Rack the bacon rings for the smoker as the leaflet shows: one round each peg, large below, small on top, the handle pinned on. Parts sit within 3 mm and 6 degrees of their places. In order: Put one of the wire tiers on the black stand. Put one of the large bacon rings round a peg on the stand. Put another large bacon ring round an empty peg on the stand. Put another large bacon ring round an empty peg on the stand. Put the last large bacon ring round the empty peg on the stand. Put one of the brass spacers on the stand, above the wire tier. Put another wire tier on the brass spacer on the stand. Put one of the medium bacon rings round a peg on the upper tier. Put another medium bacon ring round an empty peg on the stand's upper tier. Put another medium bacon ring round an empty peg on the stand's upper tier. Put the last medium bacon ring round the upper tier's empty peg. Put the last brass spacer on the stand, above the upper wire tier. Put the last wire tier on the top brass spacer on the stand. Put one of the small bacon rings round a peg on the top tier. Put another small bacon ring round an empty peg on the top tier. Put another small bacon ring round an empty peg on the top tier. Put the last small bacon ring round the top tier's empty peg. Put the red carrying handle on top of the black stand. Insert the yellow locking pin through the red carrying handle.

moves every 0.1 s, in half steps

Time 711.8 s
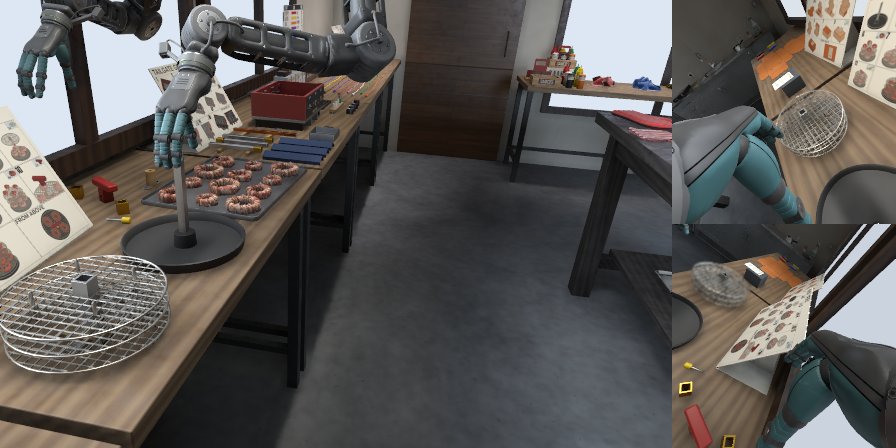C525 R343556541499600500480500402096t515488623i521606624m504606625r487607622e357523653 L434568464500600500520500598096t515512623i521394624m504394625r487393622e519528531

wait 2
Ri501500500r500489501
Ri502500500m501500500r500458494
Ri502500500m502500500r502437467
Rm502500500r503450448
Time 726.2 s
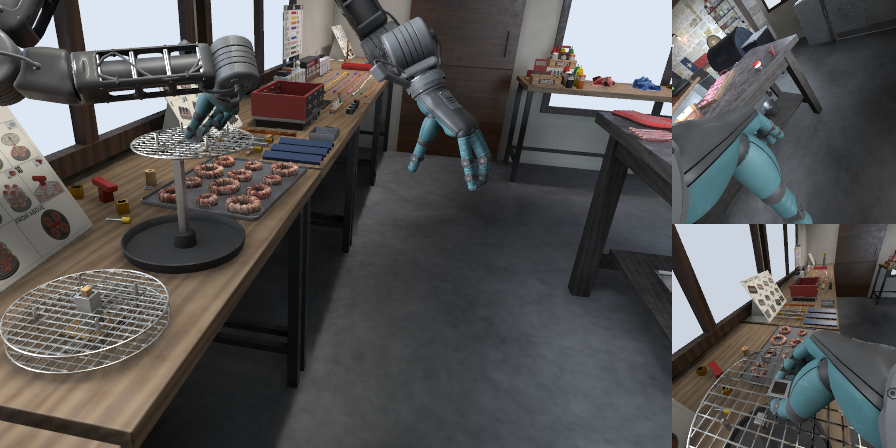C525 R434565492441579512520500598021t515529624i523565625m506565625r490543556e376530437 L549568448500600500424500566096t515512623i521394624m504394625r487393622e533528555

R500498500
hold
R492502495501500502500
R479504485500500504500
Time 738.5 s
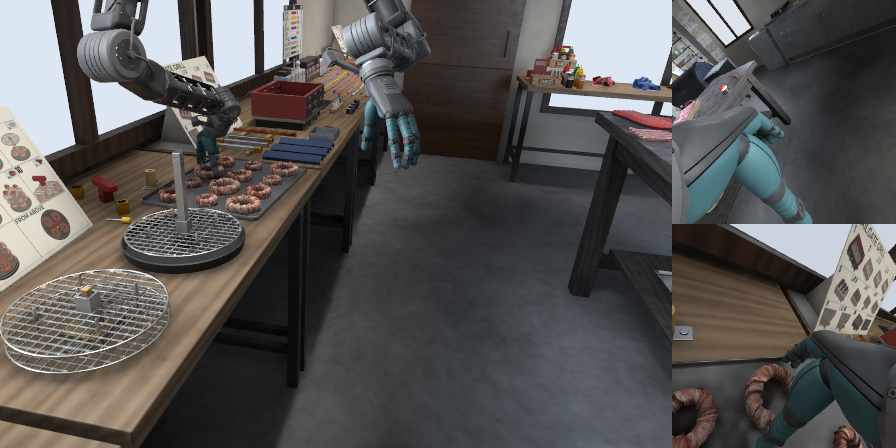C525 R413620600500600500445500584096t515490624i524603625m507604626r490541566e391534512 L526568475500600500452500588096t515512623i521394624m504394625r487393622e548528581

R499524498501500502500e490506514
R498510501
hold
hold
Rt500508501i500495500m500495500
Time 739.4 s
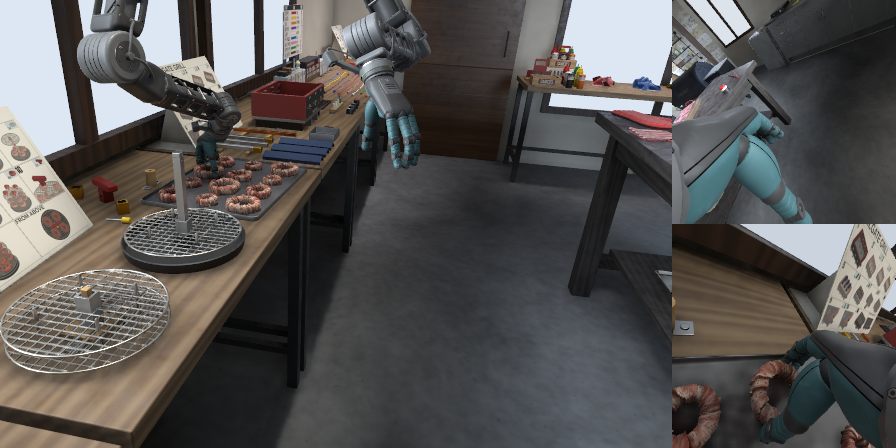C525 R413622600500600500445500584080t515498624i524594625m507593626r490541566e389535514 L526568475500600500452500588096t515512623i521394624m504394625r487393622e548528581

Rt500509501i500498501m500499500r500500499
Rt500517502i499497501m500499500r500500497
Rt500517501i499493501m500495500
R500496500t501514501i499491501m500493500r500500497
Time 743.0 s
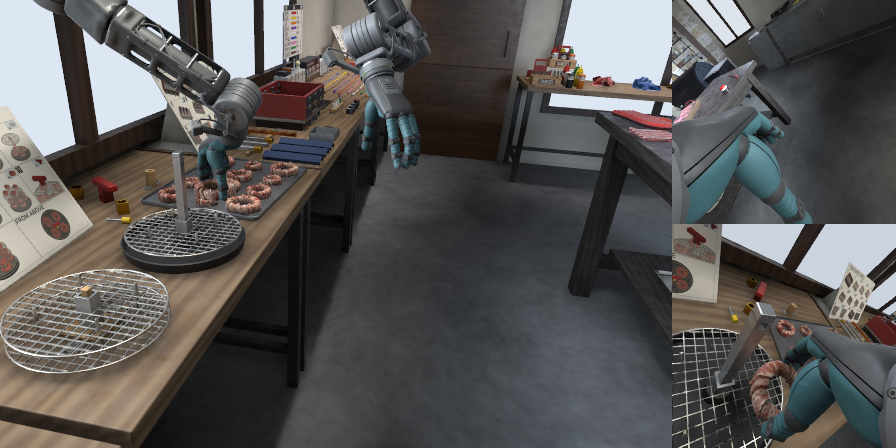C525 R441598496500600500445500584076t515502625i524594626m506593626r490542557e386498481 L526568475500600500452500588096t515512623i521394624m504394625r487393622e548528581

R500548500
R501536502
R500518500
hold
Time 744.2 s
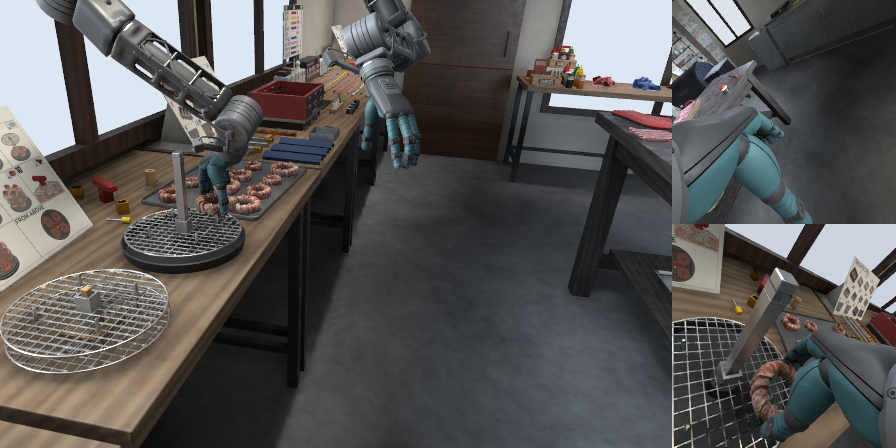C525 R441604496500600499445500584076t515502625i524594626m506593626r490542557e389502482 L526568475500600500452500588096t515512623i521394624m504394625r487393622e548528581

hold
R499516503
R499534503e516514506
R499542503e519518507
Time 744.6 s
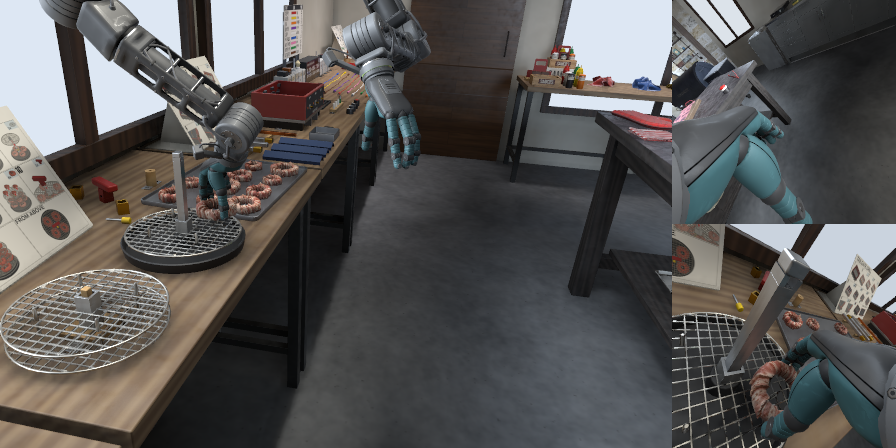C525 R441609496500600500445500584076t515502625i524594626m506593626r490542557e390504483 L526568475500600500452500588096t515512623i521394624m504394625r487393622e548528581

R500536500e516516506
R500520500
R500506500
R502500499
hold
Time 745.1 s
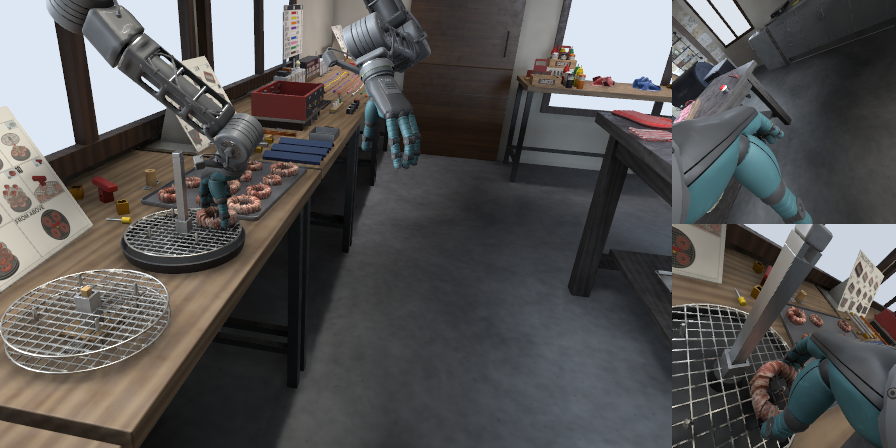C525 R441612496500600500445500584076t515502625i524594626m506593626r490542557e393506484 L526568475500600500452500588096t515512623i521394624m504394625r487393622e548528581

Rt501509500i500495500m500496499r500501499
R500500500t500503500i500498500m500499500r500500499
R500502500t500499500i500501500m500501500r500499500
Rt500497500i500503500m500503500r500499501
Rt500497500i500504500m500504500r500500501
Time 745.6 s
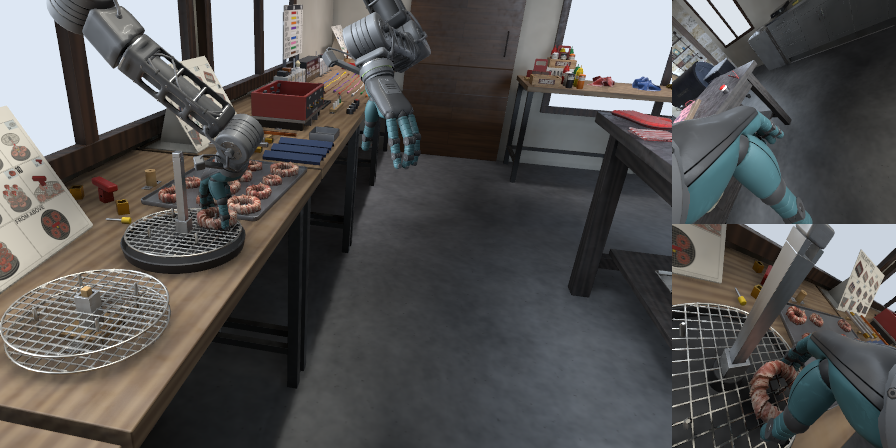C525 R441613497500600499445500584080t515500625i524596626m506594626r490542556e393506484 L526568475500600500452500588096t515512623i521394624m504394625r487393622e548528581

hold
Rt500498500i500500501r500500502
R500496500t500494500i500503500m500506500r500499505
R500478500t500493500i500504500r500499505
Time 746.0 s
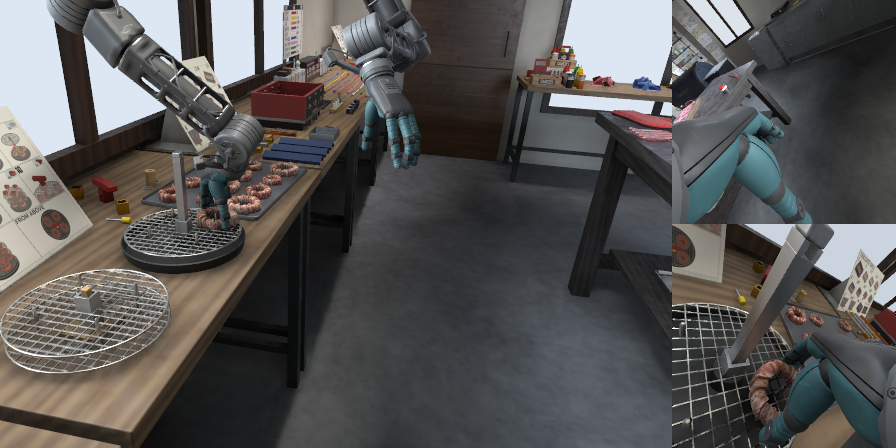C525 R441612497500600500445500584088t515496625i524599626m506599626r490542559e393506484 L526568475500600500452500588096t515512623i521394624m504394625r487393622e548528581

R499458503i500504499r500499505
R504446521r500499504
R512448547i500501500r500499504
R520472575
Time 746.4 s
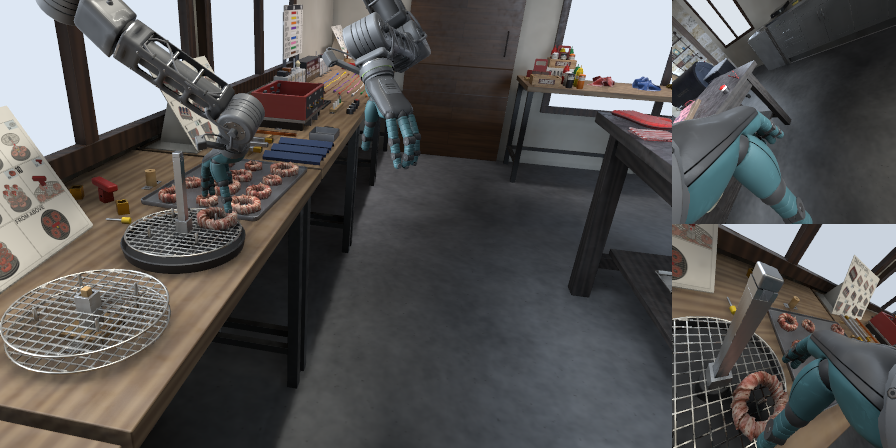C525 R442603501500600499445501584096t515491624i524603625m506603626r490540565e389502482 L526568475500600500452500588096t515512623i521394624m504394625r487393622e548528581

R523500590t500499500e519514507
R524516599e530522509
R524516596502500499500
R524516596
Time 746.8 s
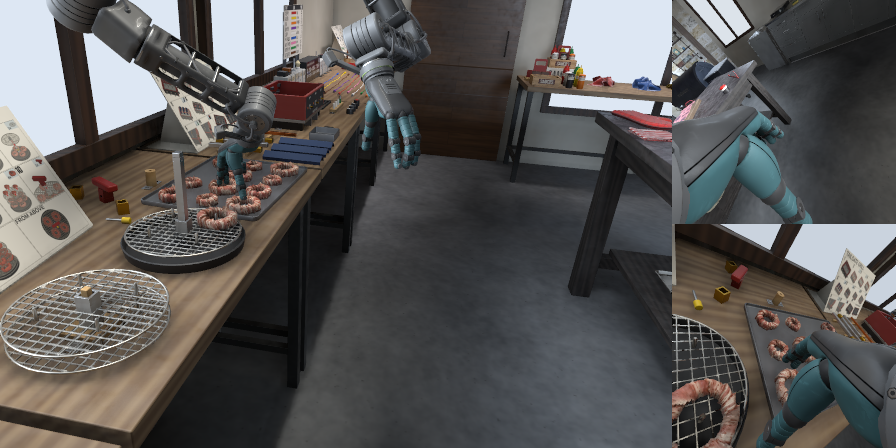C525 R447604520500600499445501584096t515490624i524603625m506603626r490540566e394506484 L526568475500600500452500588096t515512623i521394624m504394625r487393622e548528581

R524516596
R524518592
R522524581
R514530555
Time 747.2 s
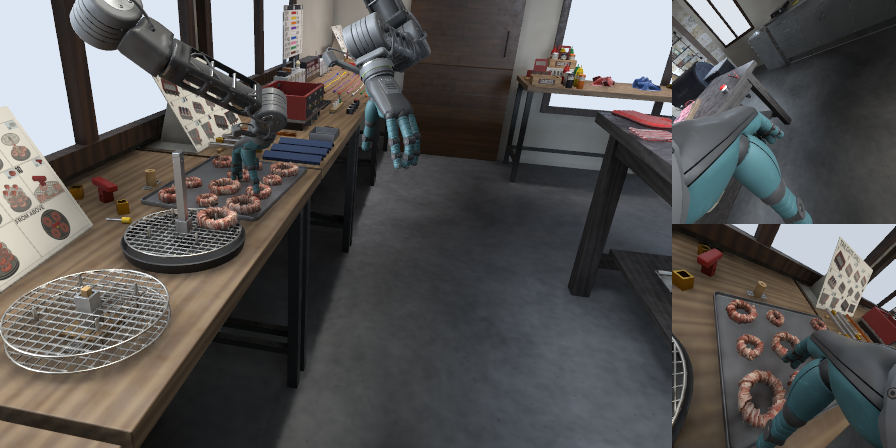C525 R452608539500600500445500584096t515490624i524603625m506603626r490540566e401513489 L526568475500600500452500588096t515512623i521394624m504394625r487393622e548528581

R507532526
R502522506
hold
hold
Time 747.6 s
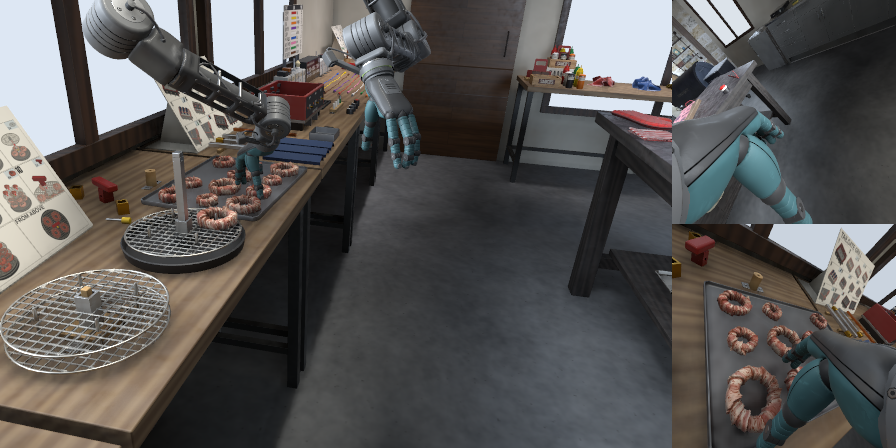C525 R453613542500600500445500584096t515490624i524603625m506603626r490540566e404517491 L526568475500600500452500588096t515512623i521394624m504394625r487393622e548528581

hold
R489496517
R476494537
R463492560e488504503
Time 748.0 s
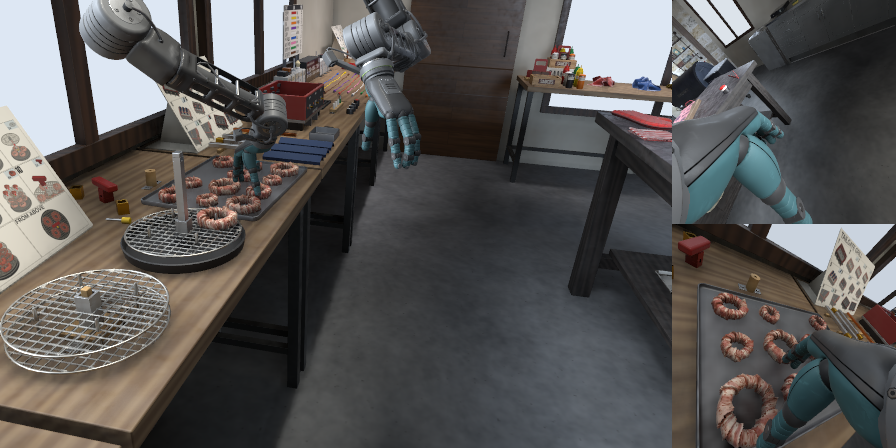C525 R450612547501600500445500584096t515490624i524603625m506603626r490540566e402517491 L526568475500600500452500588096t515512623i521394624m504394625r487393622e548528581

R457488573e486506504
R452486581e484510508
R449486583
R451490579
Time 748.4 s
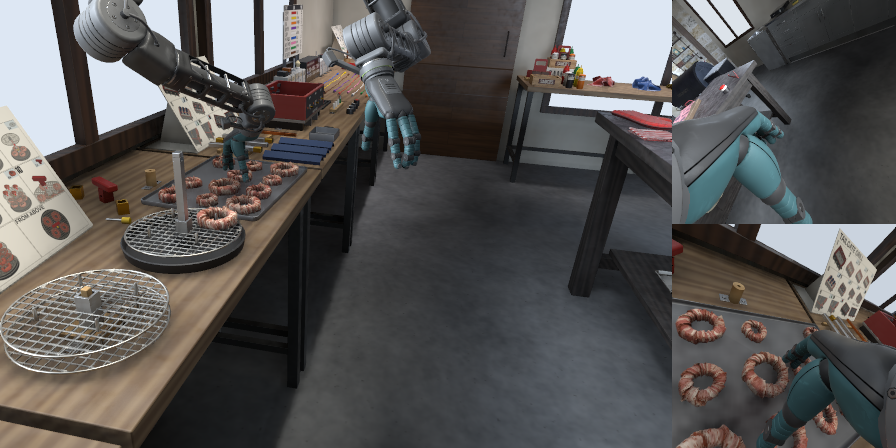C525 R440610564501600500445501584096t515490624i524603625m506603626r490540566e399519493 L526568475500600500452500588096t515512623i521394624m504394625r487393622e548528581

R457498573
R471514550
R485524524
R496520505
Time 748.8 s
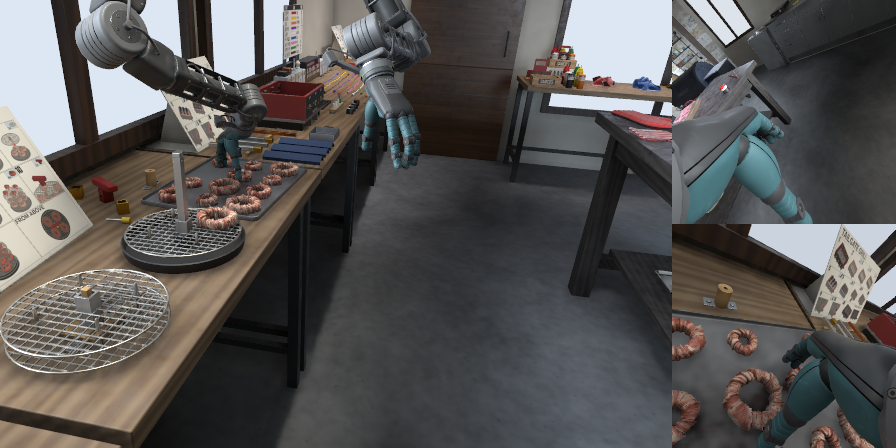C525 R435613572500600500445501584096t515490624i524603625m506603626r490540566e398523497 L526568475500600500452500588096t515512623i521394624m504394625r487393622e548528581

hold
hold
hold
R490518488501500502500
R479536478
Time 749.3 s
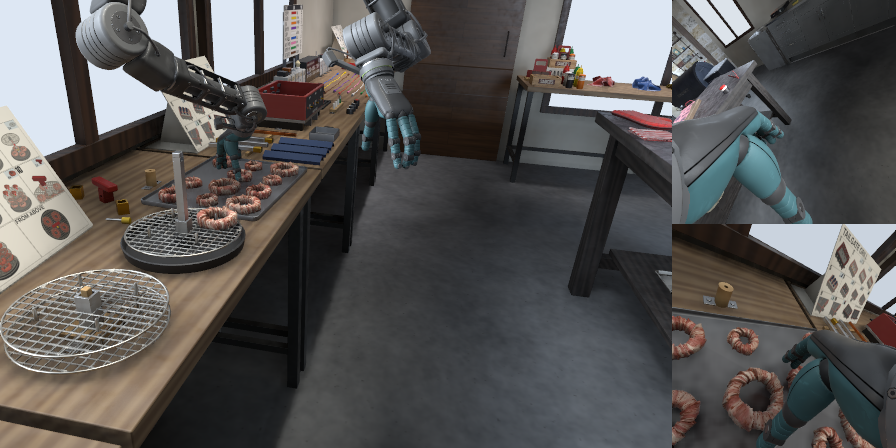C525 R434614572500600500445500584096t515490624i524603625m506603626r490540566e397523497 L526568475500600500452500588096t515512623i521394624m504394625r487393622e548528581

R478546481
R489544490
R499528498
hold
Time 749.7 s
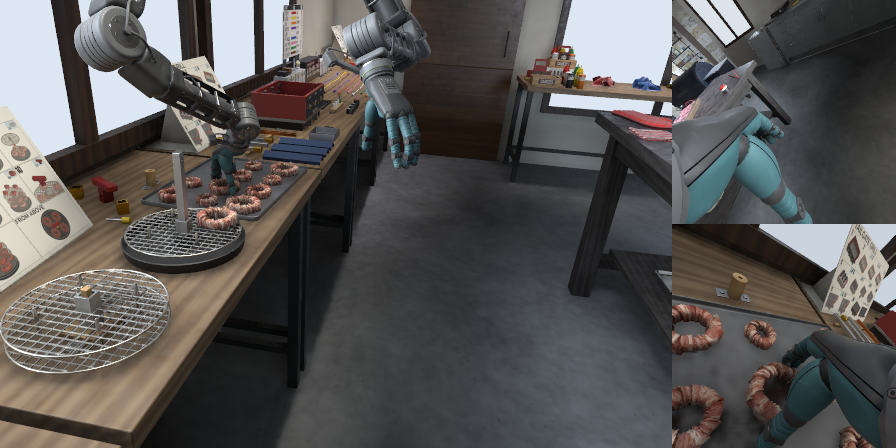C525 R431622569500600501445499584096t515490624i524603625m506603626r490540566e396525499 L526568475500600500452500588096t515512623i521394624m504394625r487393622e548528581

hold
hold
R500500500t500506500i500495500m500495499
Rt500512500i500489500m500489499
Rt500512500i500489500m500488500
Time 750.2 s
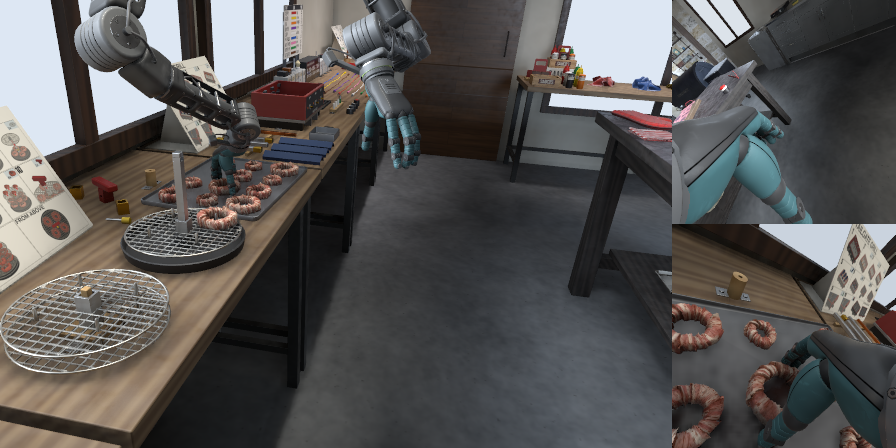C525 R431622569500600500445500584085t515497624i524597626m506597625r490540566e396525499 L526568475500600500452500588096t515512623i521394624m504394625r487393622e548528581

Rt500512500i500489500m500487501
Rt500503500i500501500m500498500
Rt500509501i499500500m500497500r500500499
Rt500515501i499497500m500494499r500500497
Rt500516501i499494501m500492500
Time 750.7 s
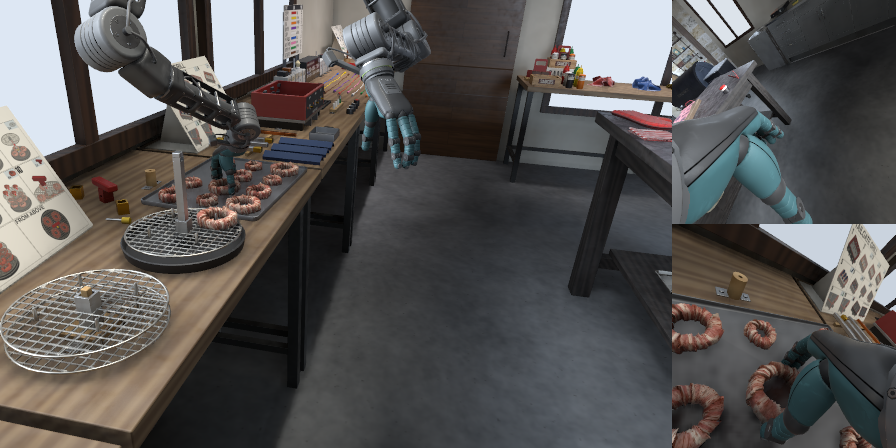C525 R431622569500600500445499584077t516502624i523592625m506595625r490540565e396525499 L526568475500600500452500588096t515512623i521394624m504394625r487393622e548528581

R500496500t500516500i500493500m500490499r500500497
R500474500r500500497
R498448497i500493500m500490500
R489430476r500500497
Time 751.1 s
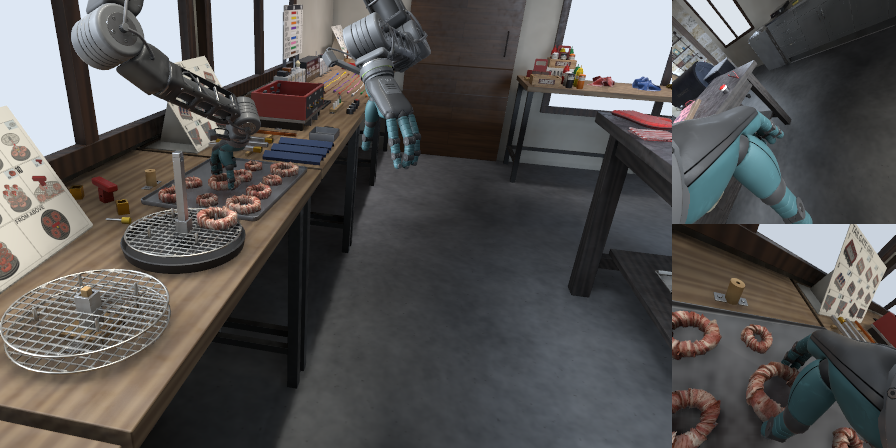C525 R431617569500600500445500584074t515503624i524591625m506594625r490540561e395523497 L526568475500600500452500588096t515512623i521394624m504394625r487393622e548528581

R478428452e462446456
R467444424r500501497e449436454
R460466405
R455478398
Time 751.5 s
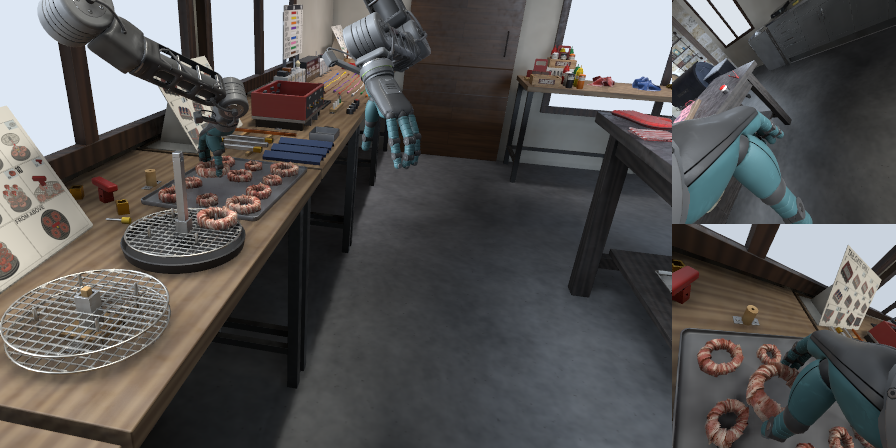C525 R425606555500600500445500584074t516503624i524590625m506593625r490541558e384511488 L526568475500600500452500588096t515512623i521394624m504394625r487393622e548528582

R454480396r500501498
R457478397
R456480395
R457480394t499514500r500501499
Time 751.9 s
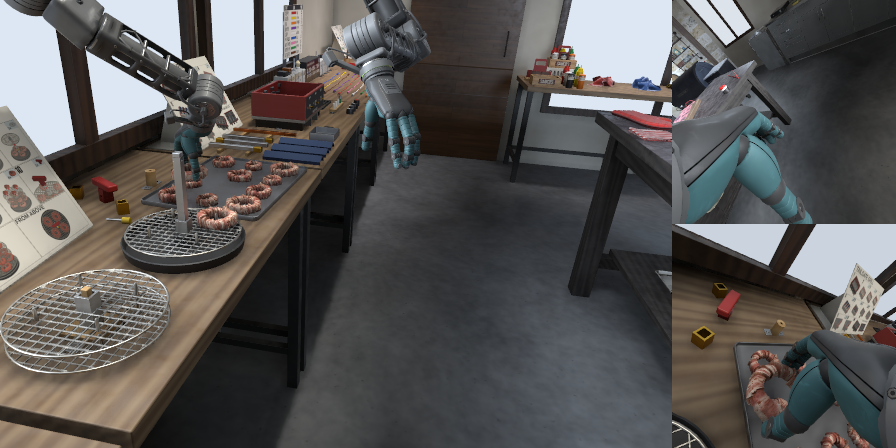C525 R416601534500600501445500584073t516503624i524590625m506593625r490542556e370498485 L526568475500600500452500588096t515512623i521394624m504394625r487393622e548528582

R456480395
R457478397
R457480397
R457480394e467460505
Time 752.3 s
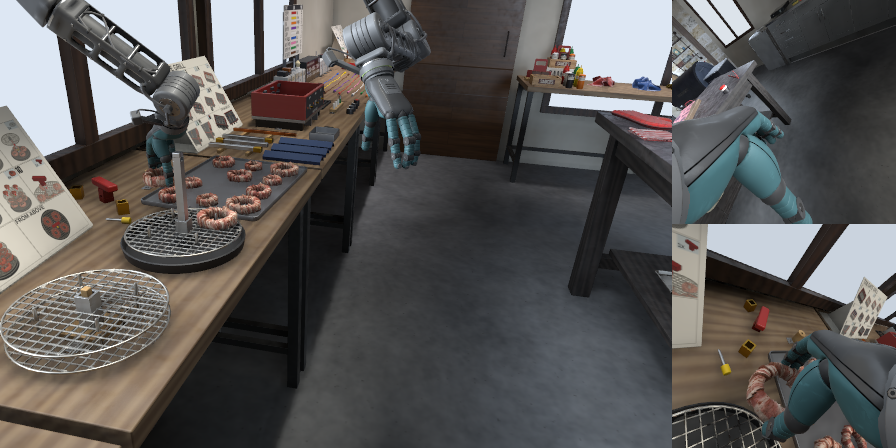C525 R407597512500600501445499584073t515503624i524590625m506593625r490543555e360489487 L526568475500600500452500588096t515512623i521394624m504394625r487393622e548528582

R462482394e478466502
R481492393e500484496
R505506394498500501500e523498485
R534524402e555516474
